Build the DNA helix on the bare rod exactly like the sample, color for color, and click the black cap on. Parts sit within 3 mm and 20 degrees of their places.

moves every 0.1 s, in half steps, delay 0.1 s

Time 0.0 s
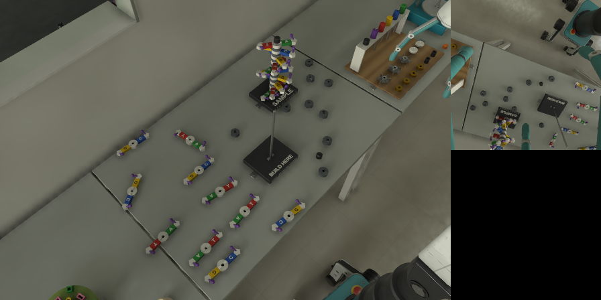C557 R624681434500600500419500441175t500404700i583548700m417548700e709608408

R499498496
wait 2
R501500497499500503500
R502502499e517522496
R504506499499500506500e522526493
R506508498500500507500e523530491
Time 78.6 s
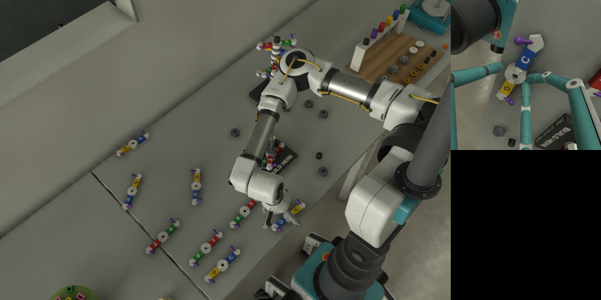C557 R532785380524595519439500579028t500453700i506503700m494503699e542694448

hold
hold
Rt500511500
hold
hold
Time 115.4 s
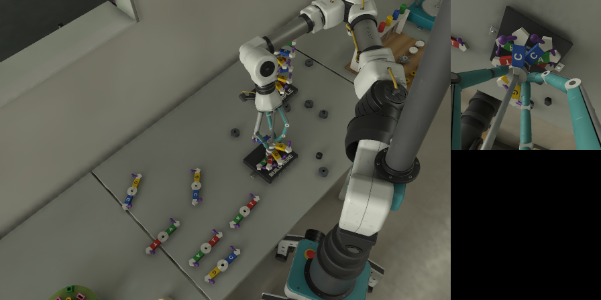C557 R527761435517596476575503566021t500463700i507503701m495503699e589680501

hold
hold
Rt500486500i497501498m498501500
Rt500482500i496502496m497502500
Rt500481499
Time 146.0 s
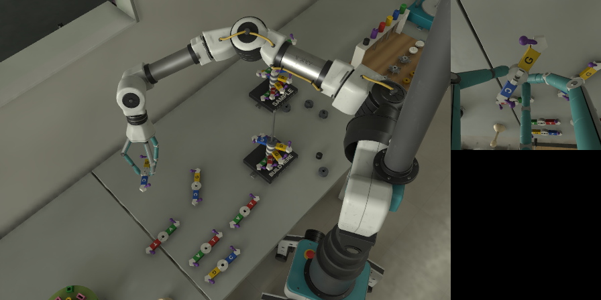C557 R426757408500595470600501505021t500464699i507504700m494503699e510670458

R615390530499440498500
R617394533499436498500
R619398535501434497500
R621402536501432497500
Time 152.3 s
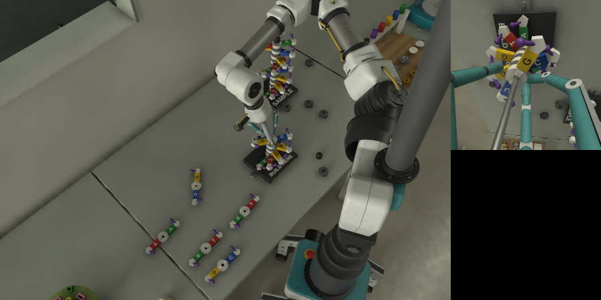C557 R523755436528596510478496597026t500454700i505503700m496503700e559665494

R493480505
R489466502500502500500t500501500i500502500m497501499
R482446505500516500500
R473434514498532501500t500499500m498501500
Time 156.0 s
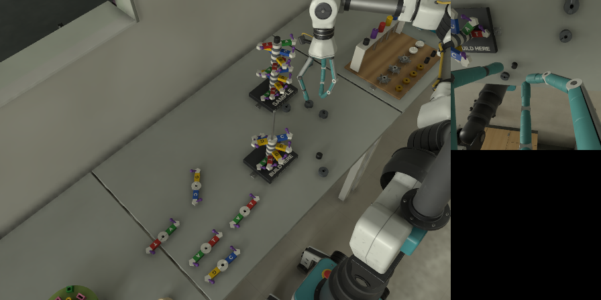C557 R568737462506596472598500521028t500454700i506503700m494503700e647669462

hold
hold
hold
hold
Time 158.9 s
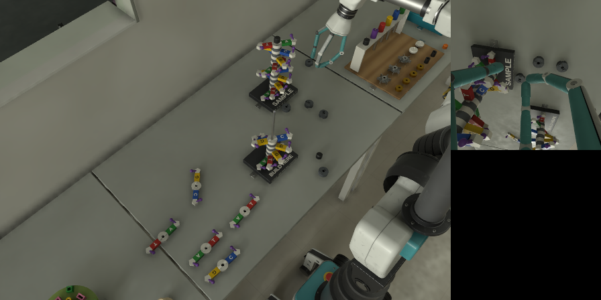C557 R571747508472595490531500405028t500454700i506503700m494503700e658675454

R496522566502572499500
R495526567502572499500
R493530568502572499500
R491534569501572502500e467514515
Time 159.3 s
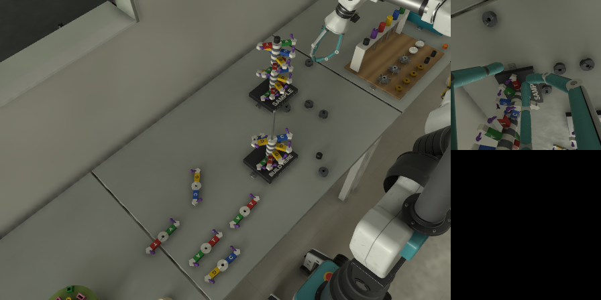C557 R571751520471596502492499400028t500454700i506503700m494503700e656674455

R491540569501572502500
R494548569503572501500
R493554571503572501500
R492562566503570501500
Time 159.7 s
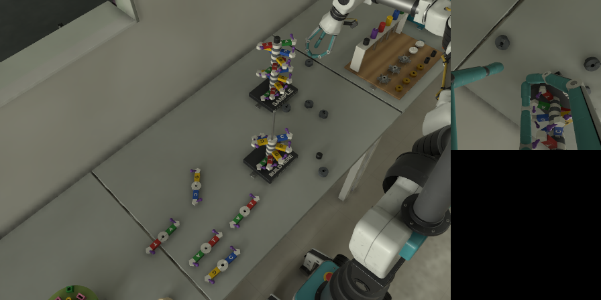C557 R570757532474596513453499412028t500454700i506503700m494503700e651675458

R493568561500566500500
R492568549500556500500
R495564535502546499500
R495552521503534501500e464532510
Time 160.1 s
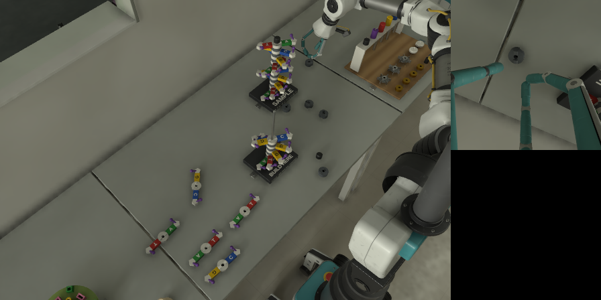C557 R569768543480596522425499434028t500454700i506503700m494503700e641677461

R498538511503522501500
R499524503501514502500
R500516500500508500500
hold
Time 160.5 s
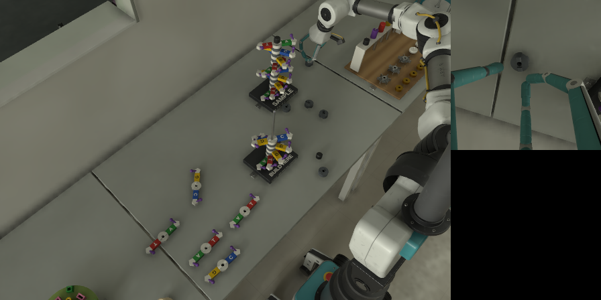C557 R569776547484595525415500447028t500454700i506503700m494503700e637681462

hold
R499498496
hold
hold
hold
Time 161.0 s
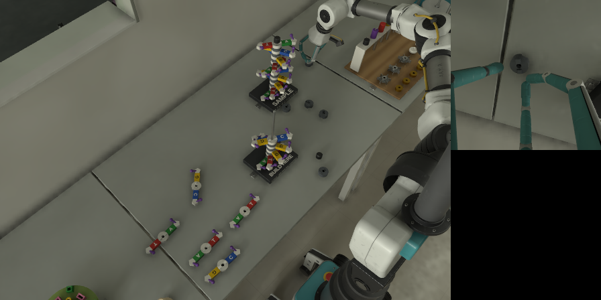C557 R569777547484595525414500448028t500454700i506503700m494503700e636681463

hold
R501496494
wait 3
R499502496502502499500
R499508496
R499518496
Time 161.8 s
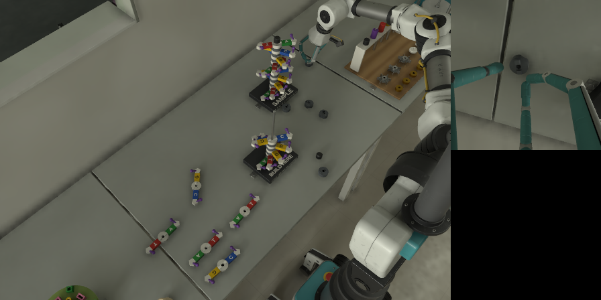C557 R569778547485595526414500449028t500454700i506503700m494503700e636681463

R501526497
R501528497
R501526497
R501520497
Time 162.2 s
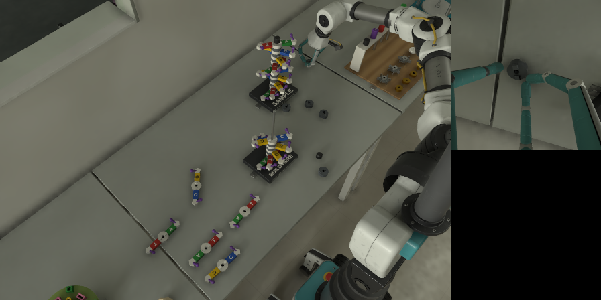C557 R569782547485595526414500449028t500454700i506503700m494503700e635683463

R501514497
R501508497
hold
hold
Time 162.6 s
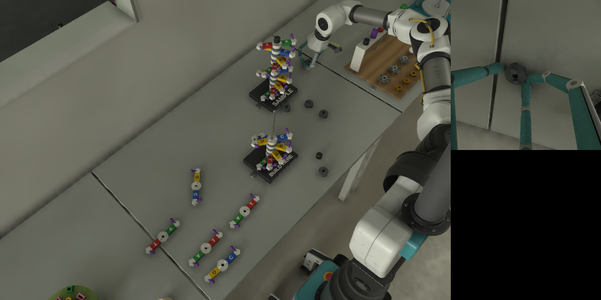C557 R569785547485595526414500449028t500454700i506503700m494503700e634685463

hold
hold
Rt500511500
hold
hold
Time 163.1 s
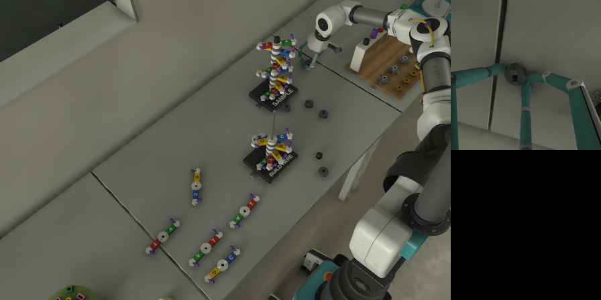C557 R569785547485595526414500449023t500460700i506504700m494503700e634685463

Rt500506500i499499500
Rt500508499i498497499m501498499
Rt500509499i498496499m501497499
R499496496t500510498i498494499m502495499
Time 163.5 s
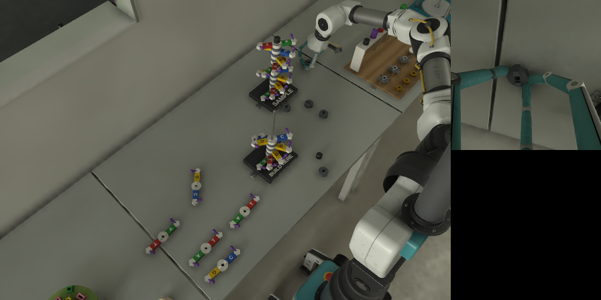C557 R569785547485595526414500449022t500464700i506505700m494505700e634685463

Ri497492498m502494498
Rt500510498i497490498m503492498
hold
hold
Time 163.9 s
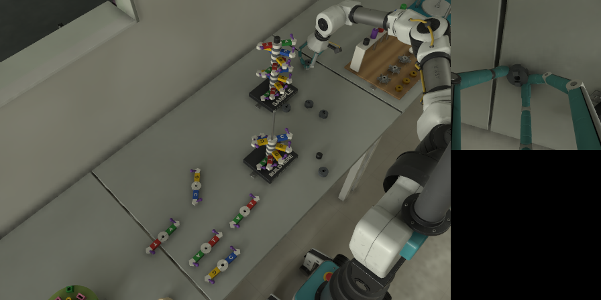C557 R569785547485595526414500449021t500464700i506504700m494504700e634685463

R502476492
R503452486
R503420469500494500500
R503394447500486500500
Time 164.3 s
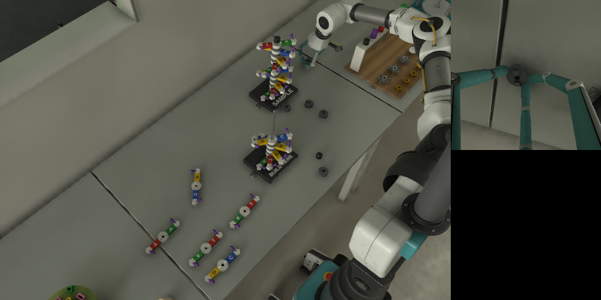C557 R569781546485595526414500449021t500464700i506504700m494503700e636684463

R500380422500478500500
R499376403500472500500
R496380389500468500500e581470469
R491384380500466500500
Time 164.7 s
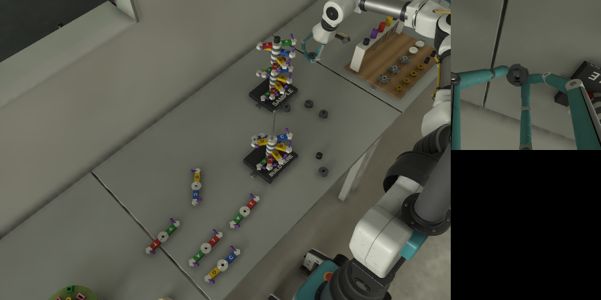C557 R569763534482595525421500439021t500464700i506504700m494503700e647677459

R483390373500464500500
R476398369499460498500
R466406368499458498500
R457410367497456499500
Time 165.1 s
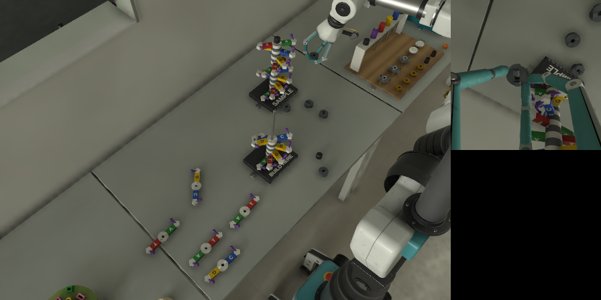C557 R566746514477595521435501424021t500464700i506504700m494503700e658674454

R449418365497454499500
R442422365497454499500e494478499
R437428366499454498500e483472504
R433430367499454498500e476466507
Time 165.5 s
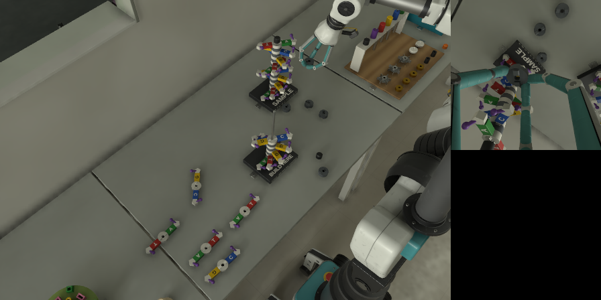C557 R557733493473595514455501410021t500464700i506504700m494503700e660672453

R430432366499454498500e468464510
R427434366498454501500e457464512
R426436367498456501500e450458512
R424440365498458501500
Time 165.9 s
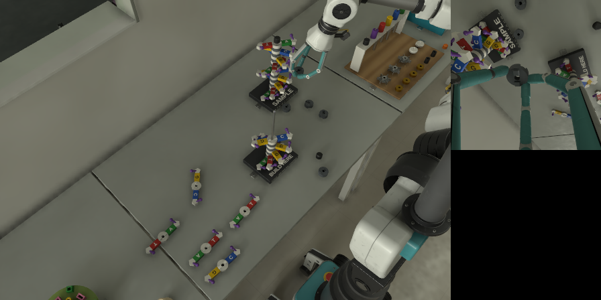C557 R545723472471595507479501402021t500464700i506504700m494503700e655665454

R426442364500460500500
R425444362500462500500
R429452364498464501500
R432460369498468501500e426456505
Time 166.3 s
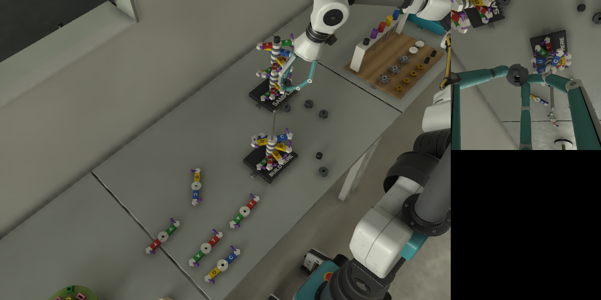C557 R533714450470595501501501400021t500464700i506504700m494503700e644657456

R444474386498474501500e435462501
R453484404500480500500
R467496428498486501500
R479502449
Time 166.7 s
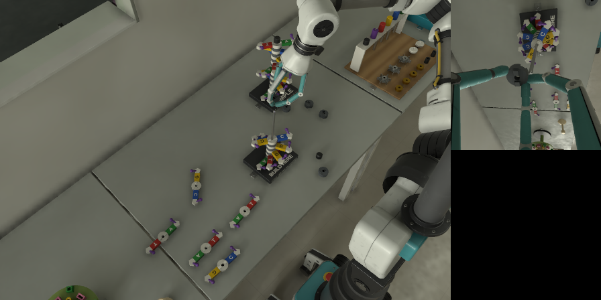C557 R524710432470595496516501401021t500464700i506504700m494503700e632650457

R489504466498494501500
R493502478
hold
hold
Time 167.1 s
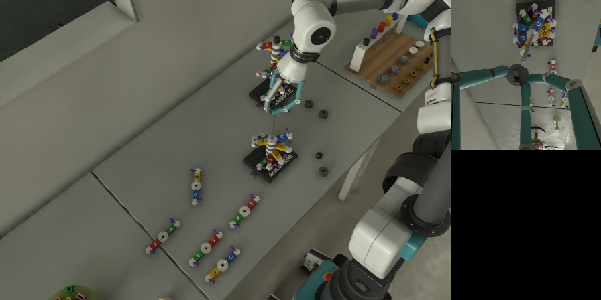C557 R522711427470595494519500402021t500464700i506504700m494503700e628649457

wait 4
R501500497
hold
hold
hold
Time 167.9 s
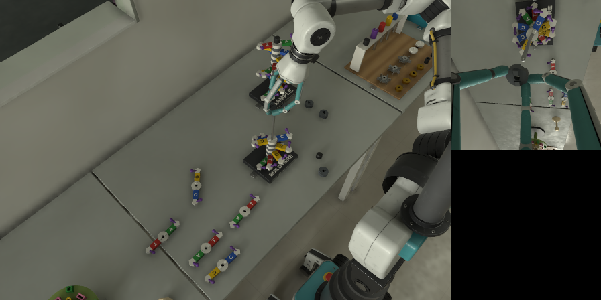C557 R522711426470595494519500402021t500464700i506504700m494503700e627649457

R506498501499496496500
R513500505499494491500
R517502508500492490500
R516506506500492490500
R512508504
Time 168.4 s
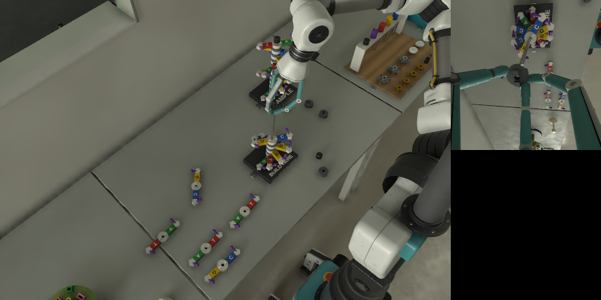C557 R523711427473596493521499402021t500464700i506504700m494503700e627649457

R506508501
R503510501501500497500
R502514499
R501516497
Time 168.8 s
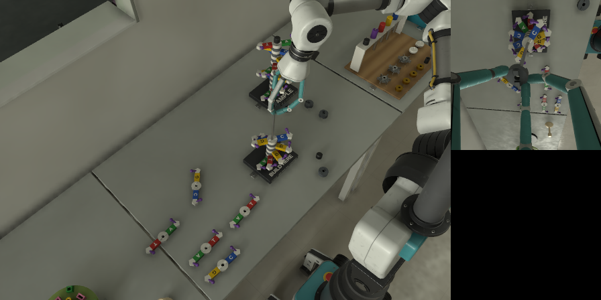C557 R525713428476597493524498403021t500464700i506504700m494503700e627650458

R499518496
R499522496
R499528496
R501542497
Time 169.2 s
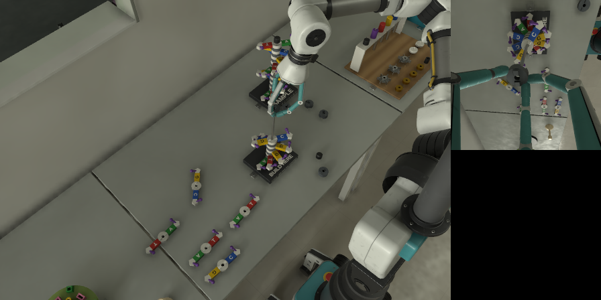C557 R525716428477597493523498403021t500464700i506504700m494503700e627651458

R501558497e505520507
R501578497
R501592497
R501600497
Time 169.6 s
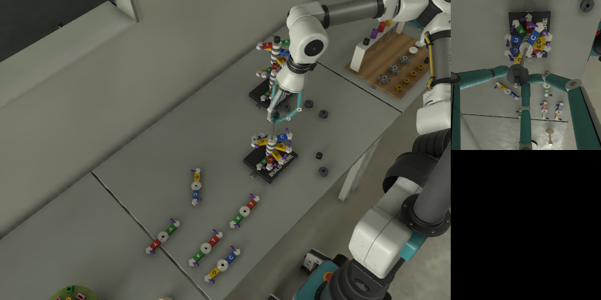C557 R525725428477597493523498403021t500464700i506504700m494503700e627653459

R501602497
R501592497
R501580497e496528508
R501560497
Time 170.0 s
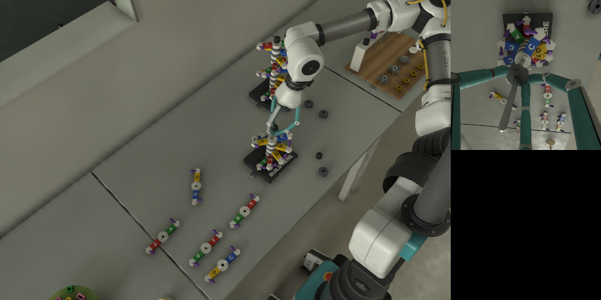C557 R525741428477597493523498403021t500464700i506504700m494503700e625660461

R501544497
R501530497
R501520497
hold
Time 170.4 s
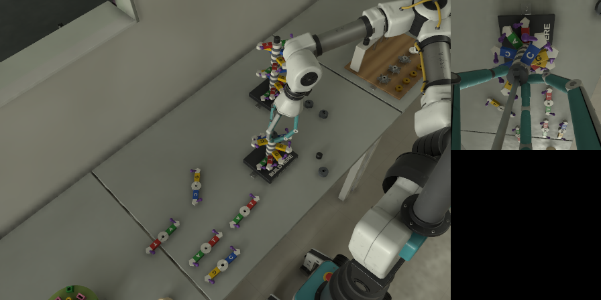C557 R525750428477597493523498403021t500464700i506504700m494503700e624662462

hold
hold
Rt500490500i500499499m501500500
Rt500483499
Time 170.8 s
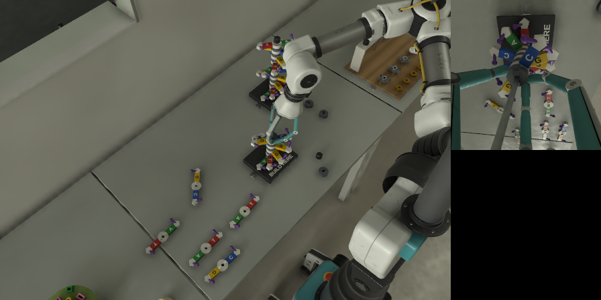C557 R525751428477597493523498403021t500463700i506504700m494503700e624663462

Rt500481500i500498498m502500499
Rt500495500i499497498m503499498
Rt500506500i499496498m503498498
Rt500508500i498496499m503497498
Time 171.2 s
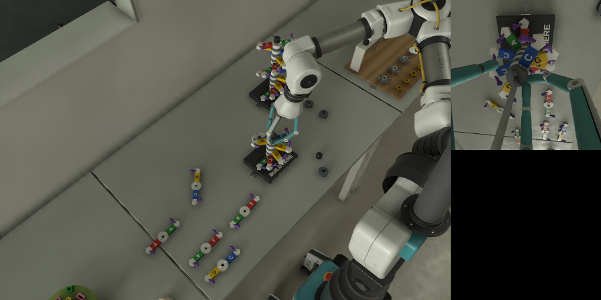C557 R525752428477597493523498403032t500447699i506504699m495504699e624663462

Rt500505500i497495500m502497499
R499498498
hold
hold
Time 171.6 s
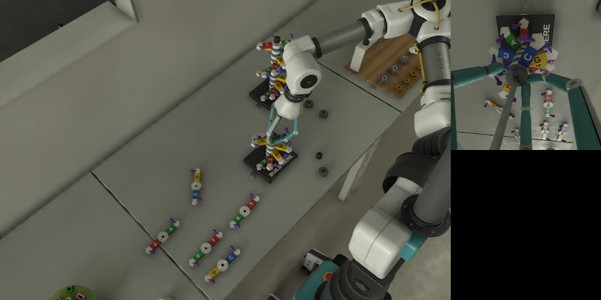C557 R525752428477597493523498403027t500454699i506503700m494503699e624663462

R500498493
R502494489i500501500m500500501
R505482489
R512468492i499503499
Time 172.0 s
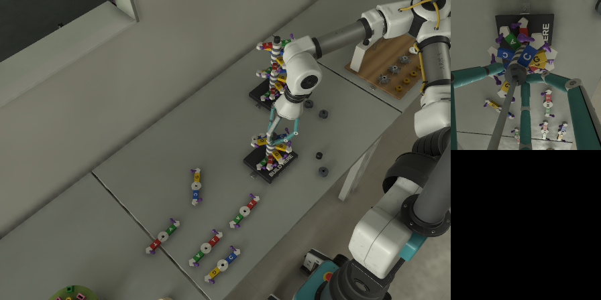C557 R526751428477597493523498403027t500454699i506503700m494503700e624663462

R525444490i499501500
R538428484i500499500
R543424461t500499500m501500499
R541436433502498499500e525470487
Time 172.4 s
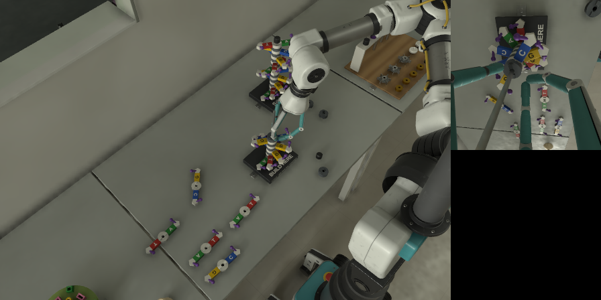C557 R530743426477597493523499403027t500454699i506504700m494503700e628661461

R523462402501492497500
R495488380502482496500
R465520371503472493500
R438544375504462492500e338478494
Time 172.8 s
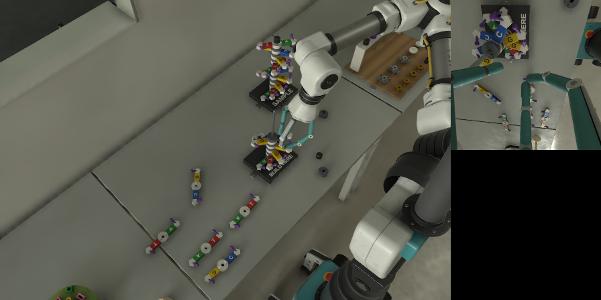C557 R532737411478597493529499404028t500453699i506503700m494503699e626655460

R421568385503458491500e318492486
R410582397504454492500
R407596406504454492500
R410602414505456494500
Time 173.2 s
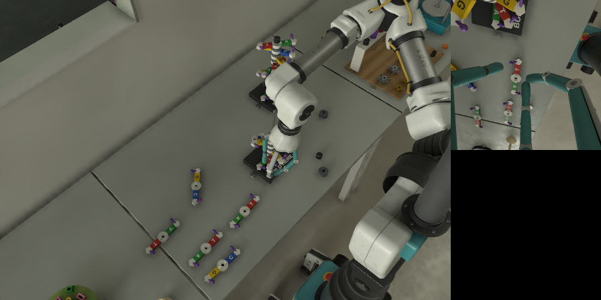C557 R520748393485599491550500413028t500453699i506503700m494503699e598652458

R416606424505460494500
R427606436507466495500
R444598451505474497500
R462584466503480498500
